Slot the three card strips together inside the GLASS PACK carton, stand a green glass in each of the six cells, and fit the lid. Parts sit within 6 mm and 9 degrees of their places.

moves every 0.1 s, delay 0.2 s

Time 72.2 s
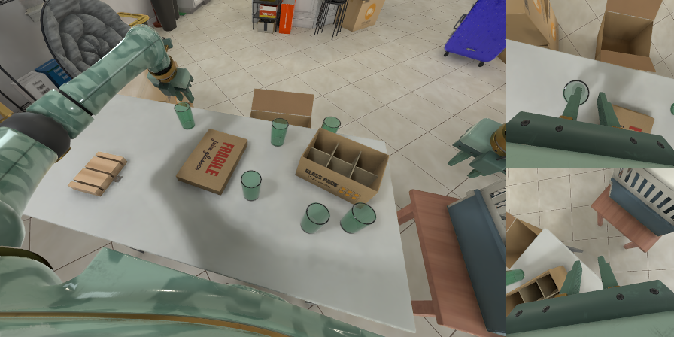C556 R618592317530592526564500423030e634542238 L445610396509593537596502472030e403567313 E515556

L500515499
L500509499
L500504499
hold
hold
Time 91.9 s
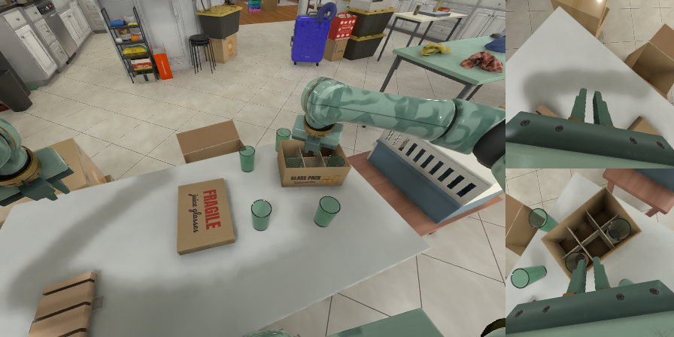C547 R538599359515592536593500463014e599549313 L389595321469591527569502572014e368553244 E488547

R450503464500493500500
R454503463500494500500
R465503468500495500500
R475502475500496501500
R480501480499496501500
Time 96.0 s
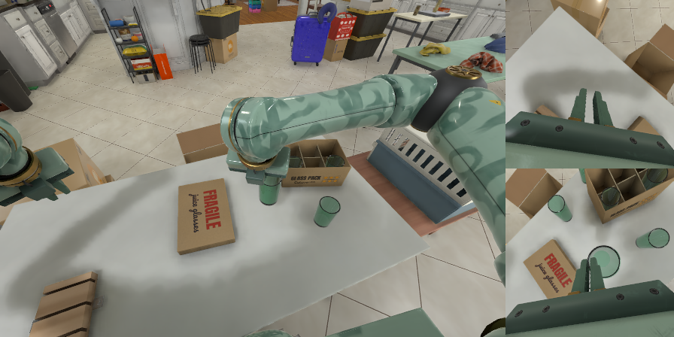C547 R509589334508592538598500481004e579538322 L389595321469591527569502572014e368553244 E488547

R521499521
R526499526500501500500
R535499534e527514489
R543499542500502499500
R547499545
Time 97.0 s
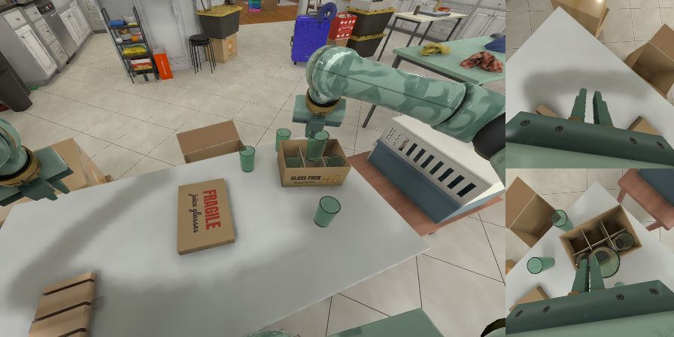C547 R545587370510593536597498478004e601546313 L389595321469591527569502572014e368553244 E488547

R526500525
R532502531500501500500
R530504528
R521505521
R511506512
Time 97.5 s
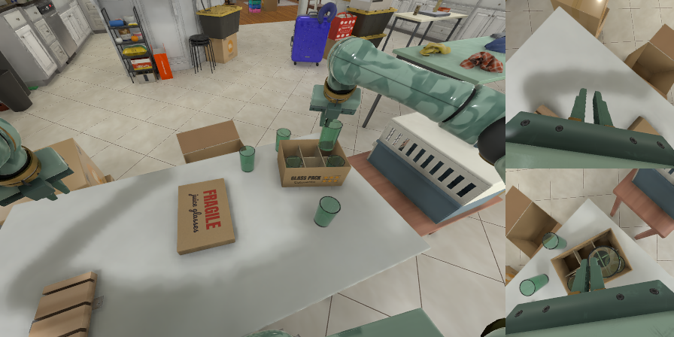C547 R558588383511593536597498476004e602548312 L389595321469591527569502572014e368553244 E488547

R504505505
hold
hold
hold
R500506498501500500500
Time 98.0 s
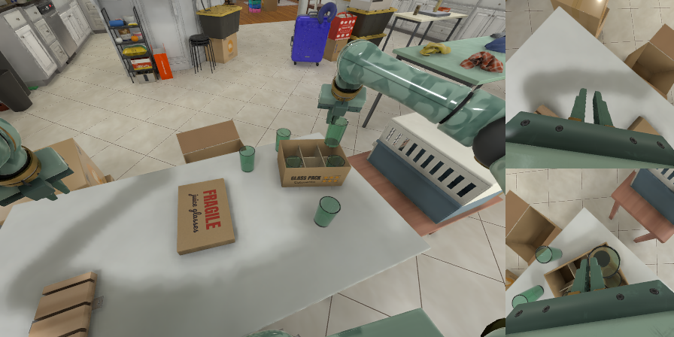C547 R562590387511593536597498476004e601549312 L389595321469591527569502572014e368553244 E488547

R500515498502500501500
R501527498
R500535499
R500540499
R499539499
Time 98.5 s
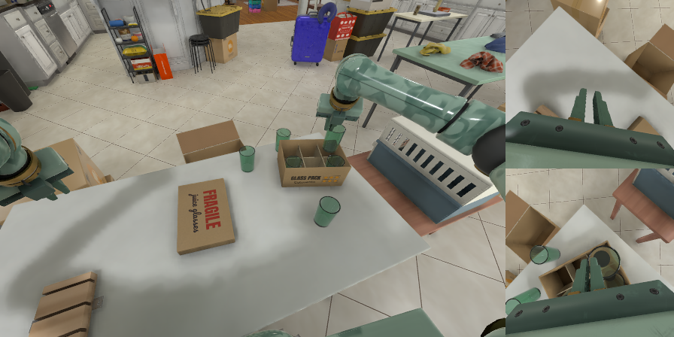C547 R562601387510592538597499476004e603554310 L389595321469591527569502572014e368553244 E488547

R500531499
R500522499
R501513499
R500508499
hold
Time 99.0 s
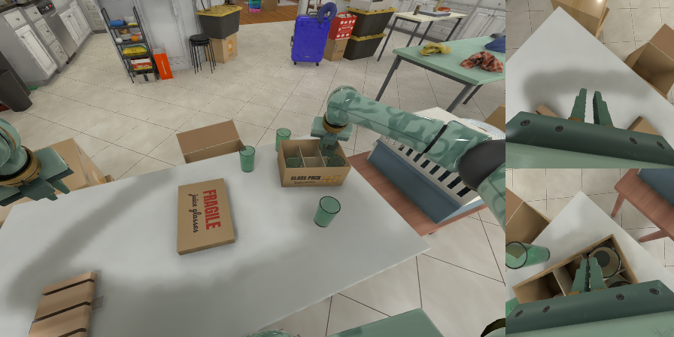C547 R562616387510592538597499476004e602560309 L389595321469591527569502572014e368553244 E488547

hold
hold
R500501499500499500510
hold
R500500500500500500500
hold
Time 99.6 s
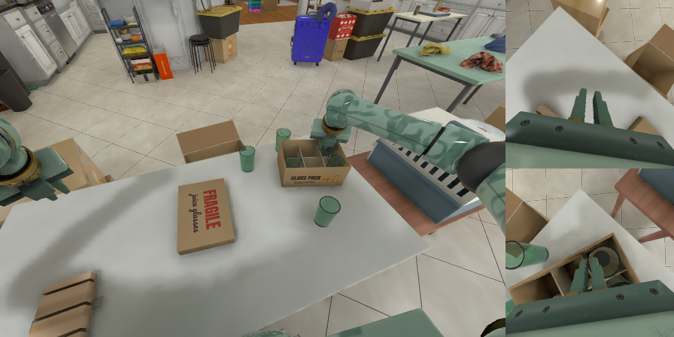C547 R562616387510592538597499477014e602561309 L389595321469591527569502572014e368553244 E488547

hold
R500498499
R500491499
R501482500
R501471500
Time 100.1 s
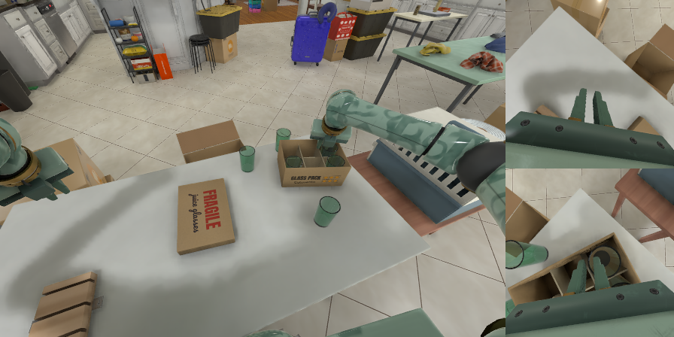C547 R562614387510592538597499477014e602560309 L389595321469591527569502572014e368553244 E488547

R499466499
R491468499500498500500
R482475499500495500500
R471485499499492500500
R464493498499490500500
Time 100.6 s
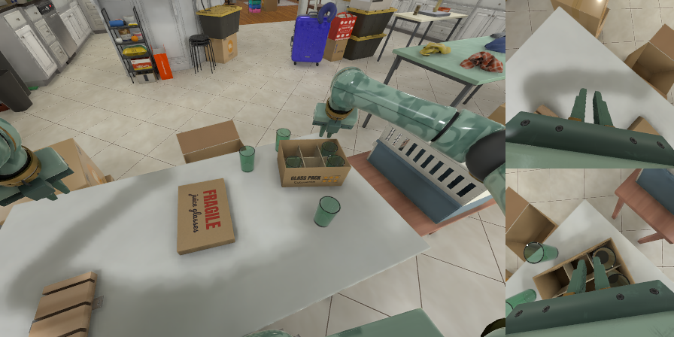C547 R557600387508592539598499481014e601555311 L389595321469591527569502572014e368553244 E488547

R467499497500491500500
R475500498500493500500
R473502498500493501500
R464503498500490501500
R452504497500487500500
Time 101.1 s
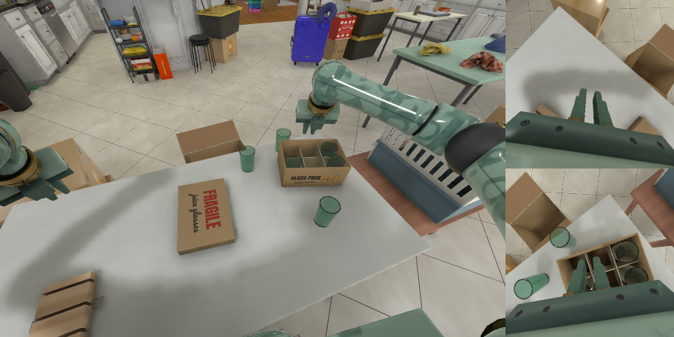C547 R541600386502592539600500496014e594555315 L389595321469591527569502572014e368553244 E488547

R446504496500485500500
R450503496500487500500
R460502497500489500500
R471501498500492501500e482499505
R476502498500493501500
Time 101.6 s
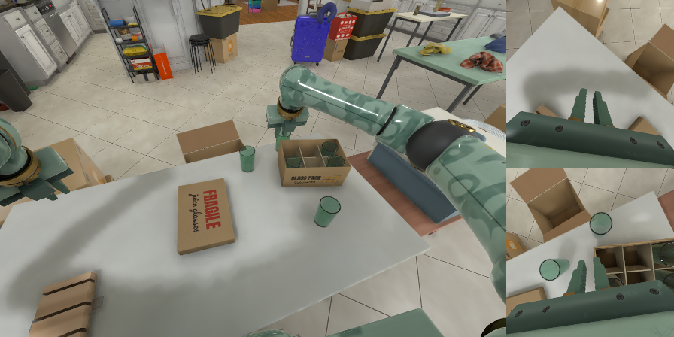C547 R517601384494592538598499519014e580558320 L389595321469591527569502572014e368553244 E488547

R472504498500492500500
R466507497500491500500
R469510497500492500500
R479511498500494501500
R490510499
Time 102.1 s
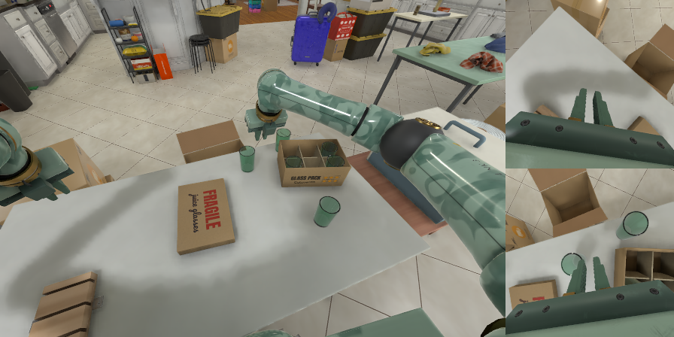C547 R504605383489593536595499531014e569559322 L389595321469591527569502572014e368553244 E488547

R496507499
R500504499501500500500
hold
hold
hold
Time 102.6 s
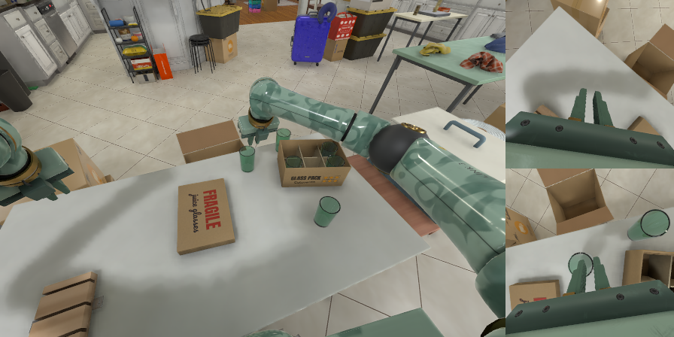C547 R501608383487592536594500534014e567561321 L389595321469591527569502572014e368553244 E488547

hold
R500507500500500500515
R500514500
R500519500
R500518499
R500513499
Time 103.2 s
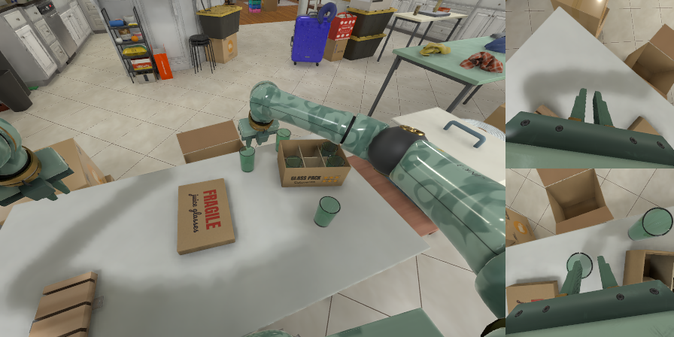C547 R501612383487592536594500534029e567563321 L389595321469591527569502572014e368553244 E488547

R500508499
hold
hold
hold
R501499500500500500470
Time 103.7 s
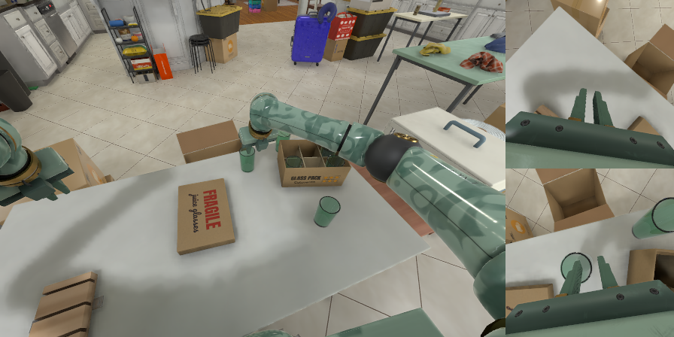C547 R501617383487592536594500534029e566565320 L389595321469591527569502572014e368553244 E488547

hold
hold
R500499500
hold
R500498499
R500491499
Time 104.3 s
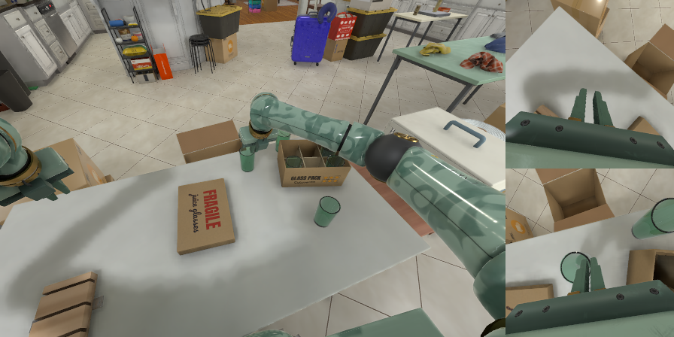C547 R501617383487592536594500534005e566565320 L389595321469591527569502572014e368553244 E488547

R500481499
R500465500
R501453500
R506445500
R512446500
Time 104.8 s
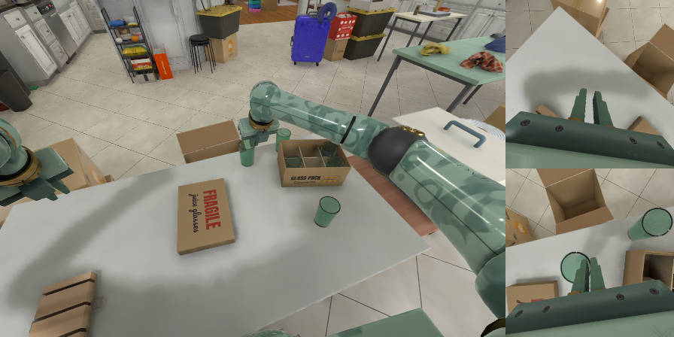C547 R501604383487592536594500534005e567559322 L389595321469591527569502572014e368553244 E488547

R520460501500501500500
R526477502
R526490502499501500500
R524495502
R532498503499501501500
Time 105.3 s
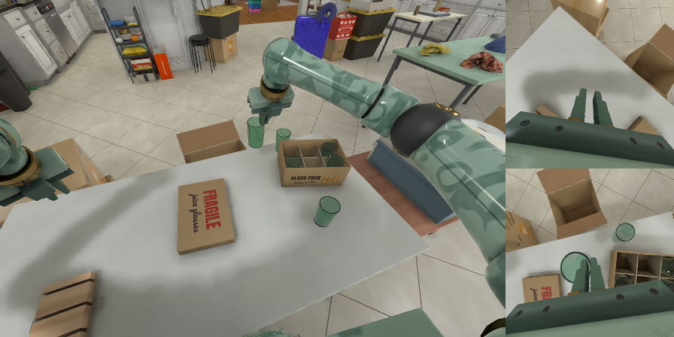C547 R511587384488592536594500533005e575551322 L389595321469591527569502572014e368553244 E488547

R541499503499502501500
R540499503
R532499502
R526499502500501500500
R525500502
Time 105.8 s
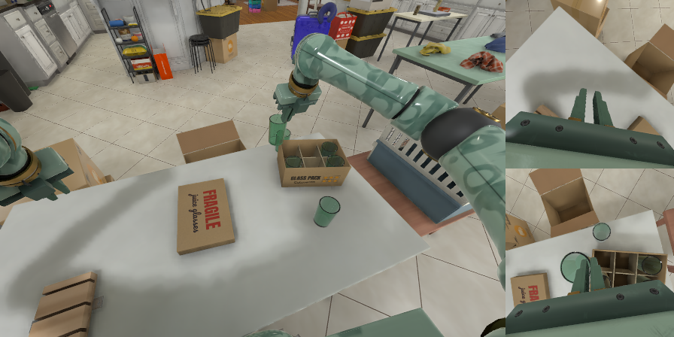C547 R528587386487593535595501531005e587552319 L389595321469591527569502572014e368553244 E488547

R524503501500501500500
R521506501
R513507500
R505506500
hold
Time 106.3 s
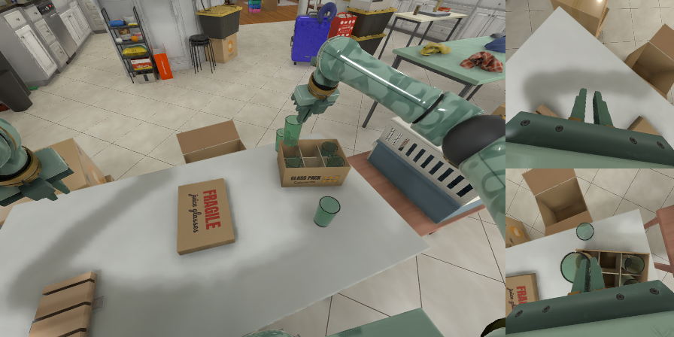C547 R539589387488593535595501530005e594553315 L389595321469591527569502572014e368553244 E488547

R500501499
hold
hold
R500506499
R499515498500501500500e502504498
R500527497
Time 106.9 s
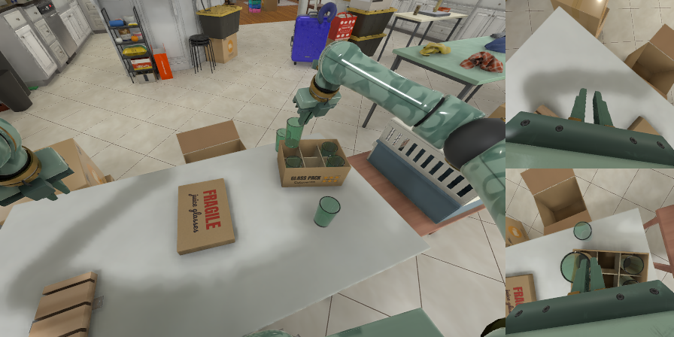C547 R539591387488593535595501530005e595554315 L389595321469591527569502572014e368553244 E488547

R500534498
R501539499
R501538499
R500531499
R500522499
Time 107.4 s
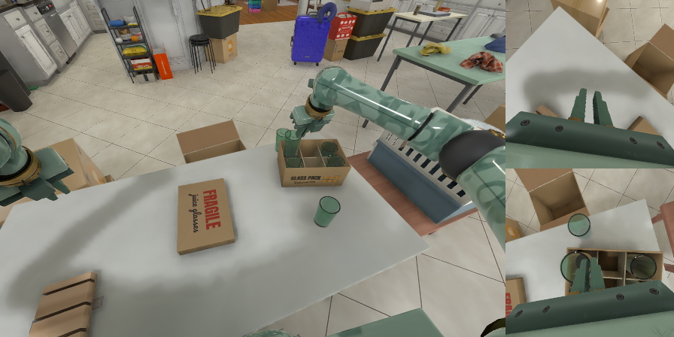C547 R539609386488593535596501529005e595561313 L389595321469591527569502572014e368553244 E488547

R500513499
R500508499
hold
hold
hold
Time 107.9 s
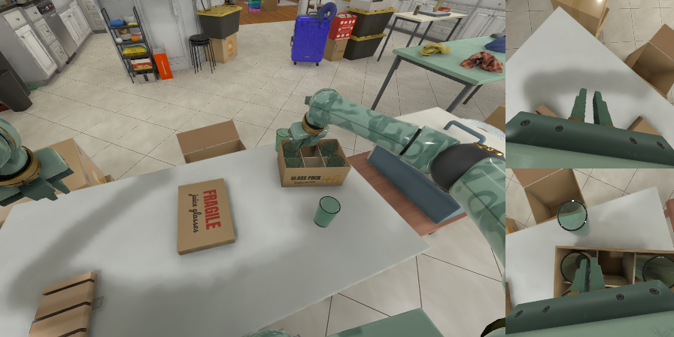C547 R539616386488593535596501529005e594564312 L389595321469591527569502572014e368553244 E488547

R500500499500500500510
R500499499500500500509
hold
hold
hold
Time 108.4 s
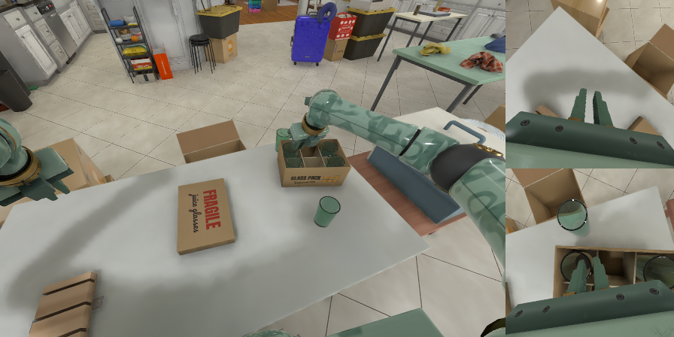C547 R539616386488593535596501529014e594564312 L389595321469591527569502572014e368553244 E488547

R500498500
R500492500
R500483500
R500472500
R500465500
R499466505500504500500
R498473511500507500500
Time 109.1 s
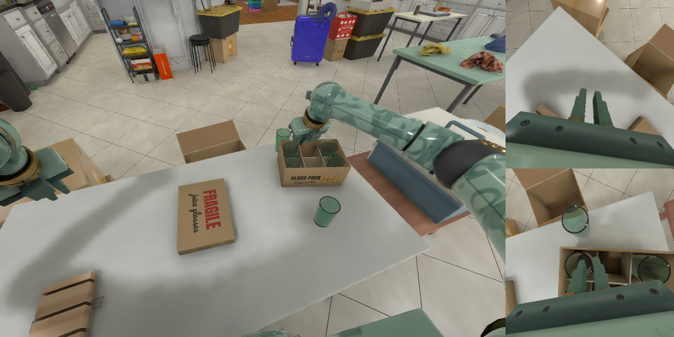C547 R539608386488593535596501529014e595560313 L389595321469591527569502572014e368553244 E488547

R498485514500509500500
R498496514500510499500
R497502517500513499500
R497504521501515499500
R497505522501515499500
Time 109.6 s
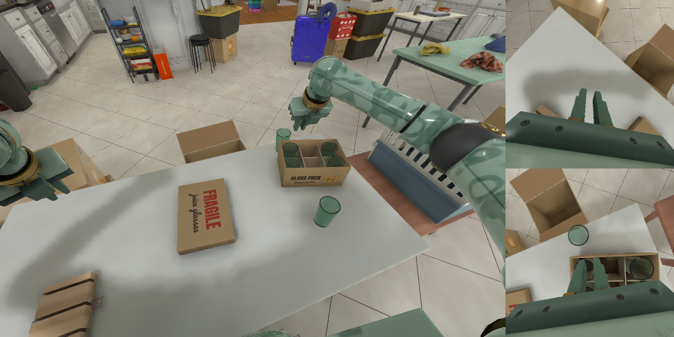C547 R538599392494593537599501515014e587556318 L389595321469591527569502572014e368553244 E488547

R497505520501514500500
R497505518501513500500
R497507515501511499500
R498510513501509499500
R499513510501507500500
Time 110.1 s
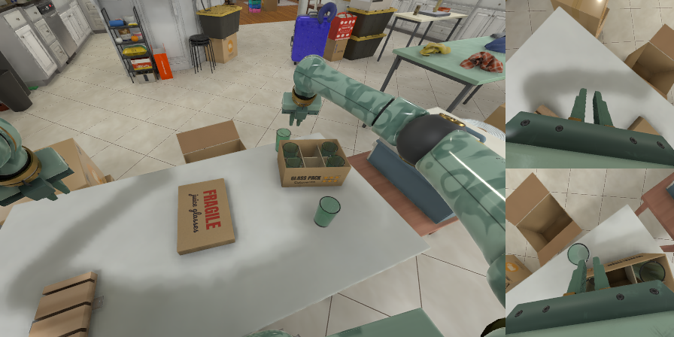C547 R536602403505593537599500488014e573555322 L389595321469591527569502572014e368553244 E488547

R500512505
R500508501
hold
R500501500
R500500500
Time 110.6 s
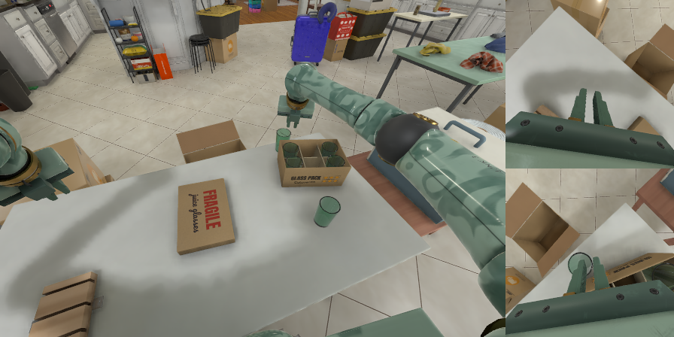C547 R536607406507592538598500482014e568556322 L389595321469591527569502572014e368553244 E488547

hold
R500500499500500500516
R500507499
R500515500500501499500
R499519500
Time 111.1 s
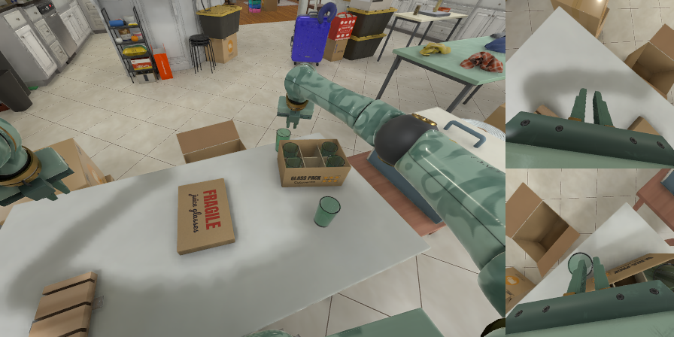C547 R536608406507592538598500482030e568557322 L389595321469591527569502572014e368553244 E488547

R500518500
R500514500
R500509499
R500504499
hold
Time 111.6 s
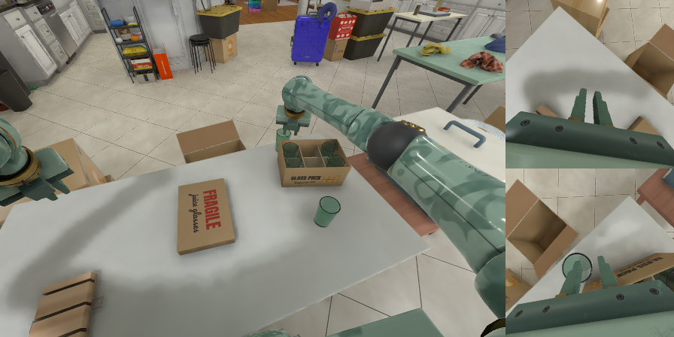C547 R536617406508592538598499481030e565560322 L389595321469591527569502572014e368553244 E488547

hold
hold
R500499500500500500470
R500498500
hold
hold
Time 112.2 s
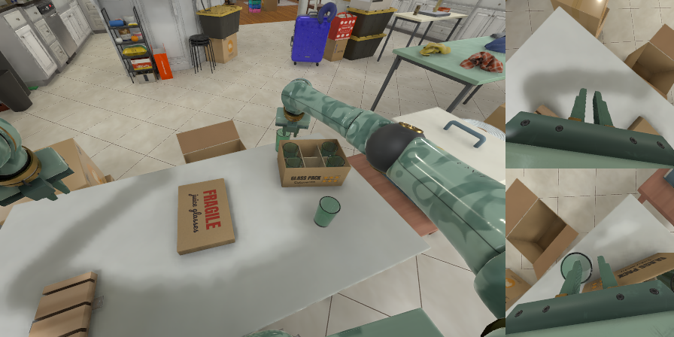C547 R536617406508592538598499481011e565560322 L389595321469591527569502572014e368553244 E488547

hold
R501498499
R501491499
R500481499
R500466500
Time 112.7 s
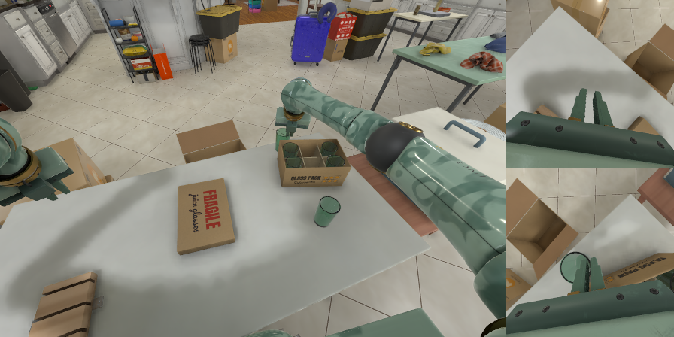C547 R536617406508592538598499481005e566560322 L389595321469591527569502572014e368553244 E488547

R500453499e509478503
R503444496500502500500e513473502
R507445491500505500500
R511459486500509501500
R513477483500511501500
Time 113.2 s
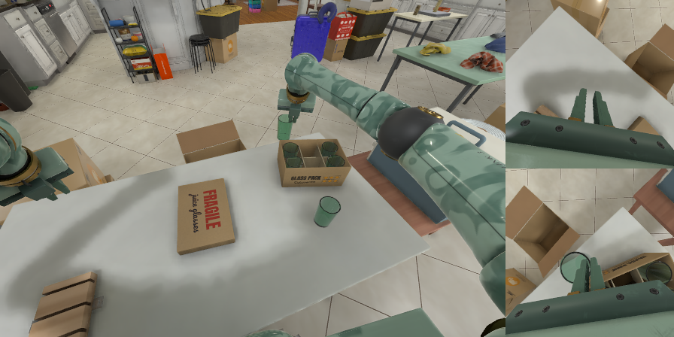C547 R537596405509592538598499480005e571550323 L389595321469591527569502572014e368553244 E488547

R514491483500511501500
R514497483499511500500
R517499478499514500500
R520499473499517501500
R520499474500516501500
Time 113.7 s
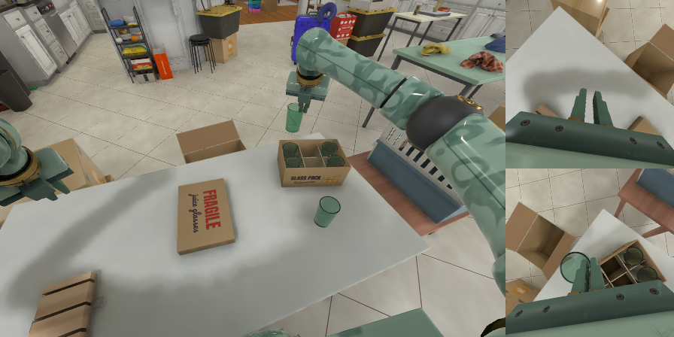C547 R544587396516592535591500459005e581548321 L389595321469591527569502572014e368553244 E488547

R518500478500513501500
R515500481499512500500
R513502482499511500500
R511504483499510500500
R510507486500509501500
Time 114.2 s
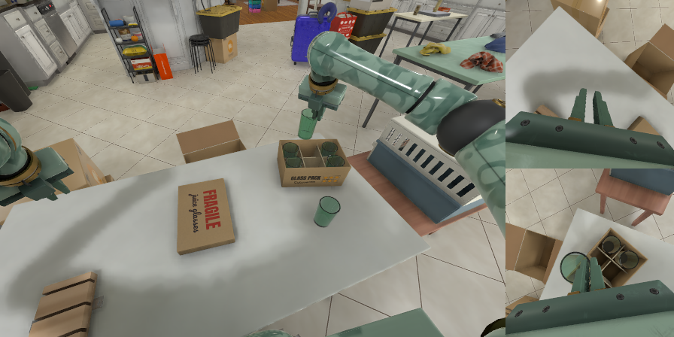C547 R552587386522592531580501440005e591547318 L389595321469591527569502572014e368553244 E488547

R507508491
R503507496500502500500
hold
hold
R500499499
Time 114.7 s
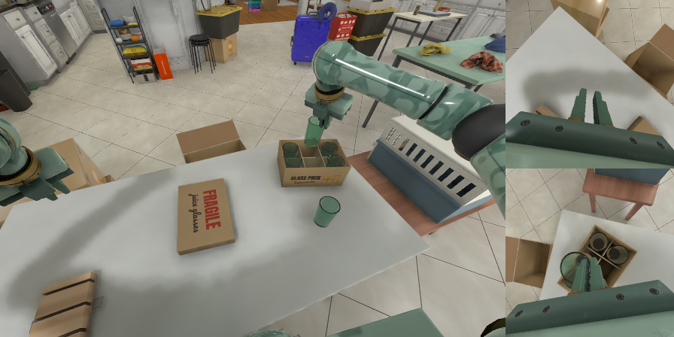C547 R556590381525593528574501432005e594548316 L389595321469591527569502572014e368553244 E488547

hold
R500501499
R500507499500501500500
R500515498
R500526498
R500535498501500500500
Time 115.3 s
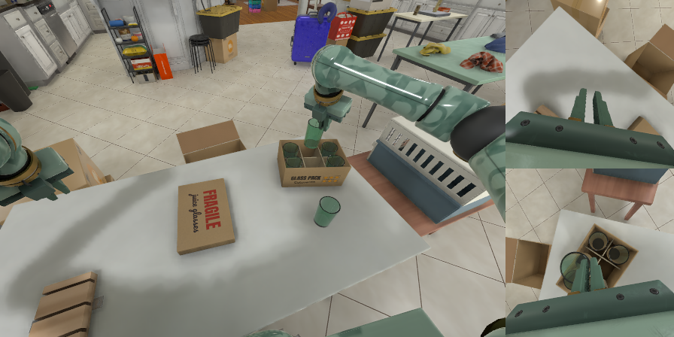C547 R556595381525593528573501432005e594550316 L389595321469591527569502572014e368553244 E488547

R500540499
R500538499
R500531499
R500522499
R500514499
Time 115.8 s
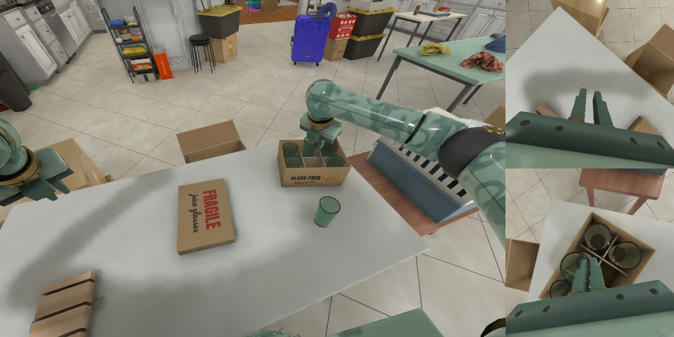C547 R556612380526592529573501432005e594559314 L389595321469591527569502572014e368553244 E488547

R500508499
hold
hold
R500500499499500500510
R500500500499500500509
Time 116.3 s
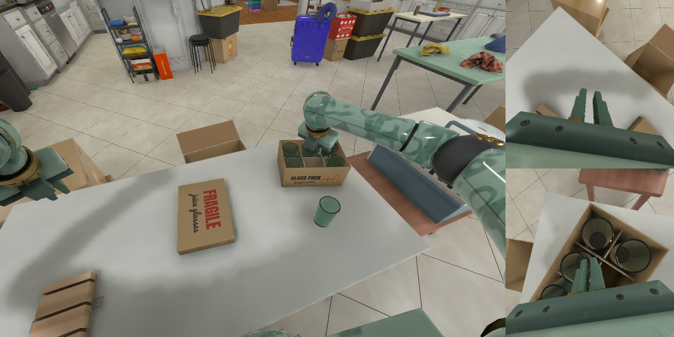C547 R556616380525592529573501432005e594561314 L389595321469591527569502572014e368553244 E488547

R500499500
hold
hold
R501498500
R501492500
R500483499
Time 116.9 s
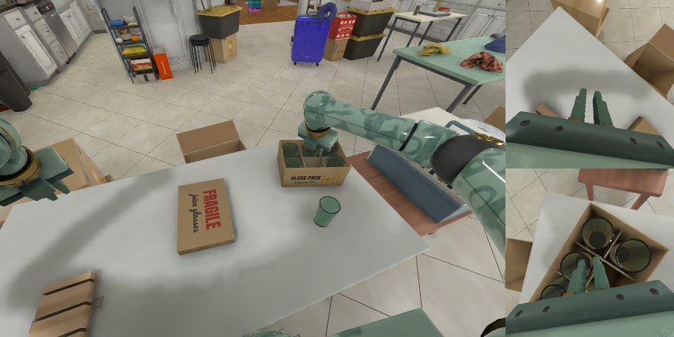C547 R556616380525593528573501432014e593561314 L389595321469591527569502572014e368553244 E488547

R500472499
R500465498
R499467492500502500500
R498474483500505499500
R498484475500508499500
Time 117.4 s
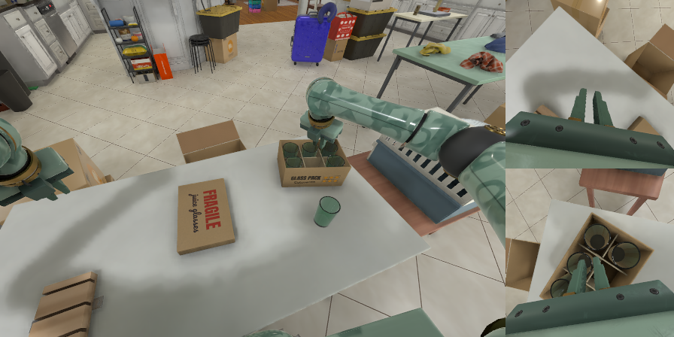C547 R556604380525592528573501432014e595554315 L389595321469591527569502572014e368553244 E488547

R498493470500509500500
R498500472499508500500
R498502475499507499500
R497503469499509499500
R497504459499512500500
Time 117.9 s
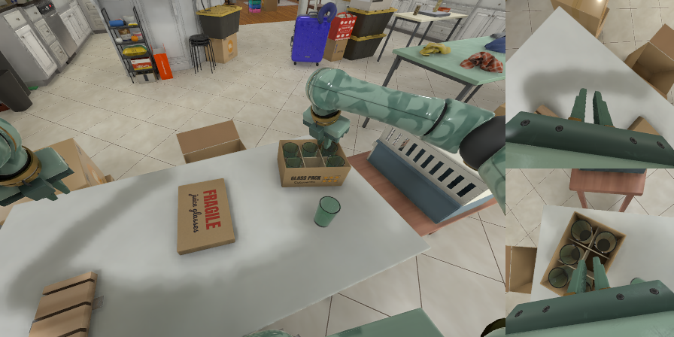C547 R554599367529592525564501423014e599550313 L389595321469591527569502572014e368553244 E488547

R497504455499513500500
R497504456499512500500
R497503466499510499500
R497503475499507499500
R497504474499507500500
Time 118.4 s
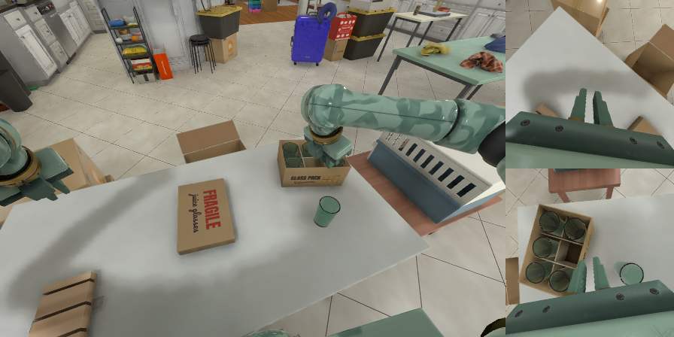C547 R553601346535592518546500411014e602546312 L389595321469591527569502572014e368553244 E488547

R497506470499509500500
R498510472499508500500
R498512480499506500500
R499511489
R499508496
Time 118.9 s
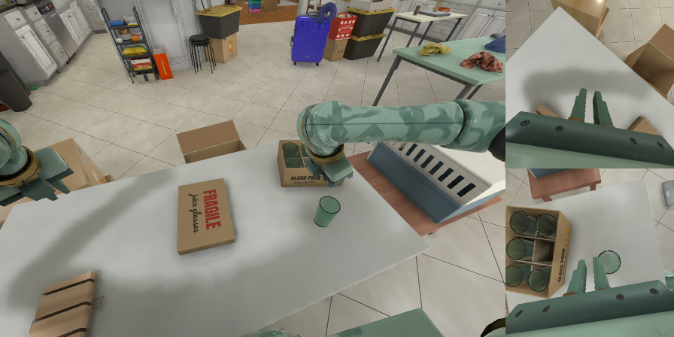C547 R552605333537592513534499406014e602545312 L389595321469591527569502572014e368553244 E488547

hold
R500501500
hold
hold
R501507500501500500516
R501515500
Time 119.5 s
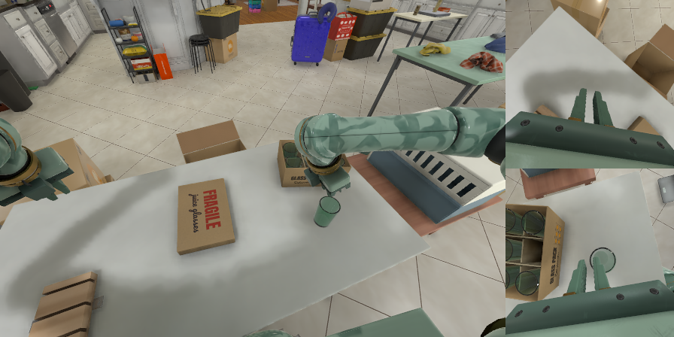C547 R551607332537592512534499406014e601546312 L389595321469591527569502572014e368553244 E488547

R501520499
R500519500
R500514499
R500509499
hold
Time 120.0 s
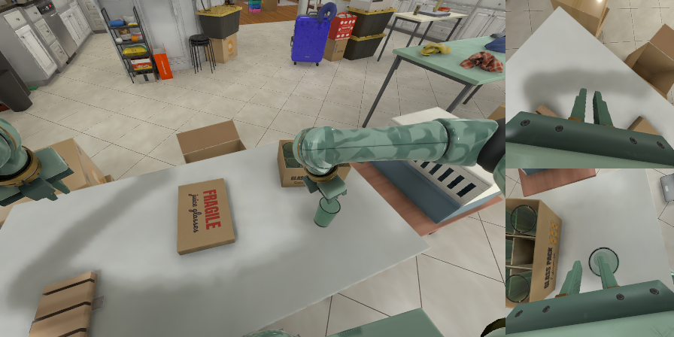C547 R552616332537592513534499406030e601552312 L389595321469591527569502572014e368553244 E488547

R500501500
hold
hold
R500499499500500500470
hold
hold
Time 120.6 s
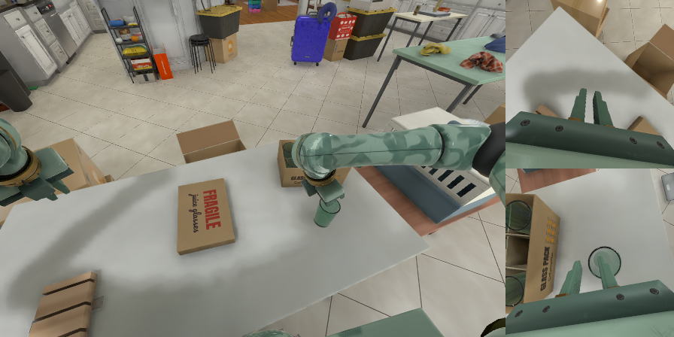C547 R552617332537592513534499406030e601552312 L389595321469591527569502572014e368553244 E488547

R500499500
hold
R500498500
R500491500
R500480500
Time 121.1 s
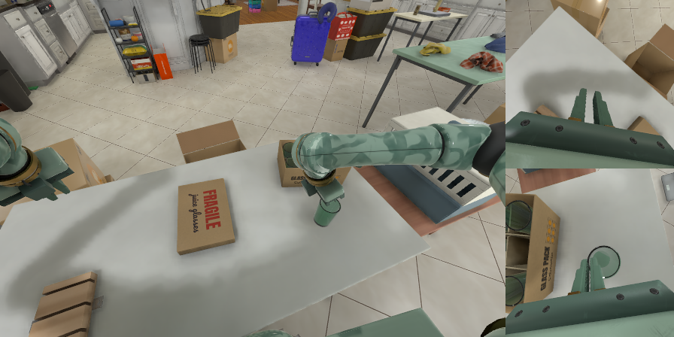C547 R552616332537592513534499406004e601552312 L389595321469591527569502572014e368553244 E488547

R500464500
R500450500
R500444507500498500500
R499447514500495500500
R498462522500493500500
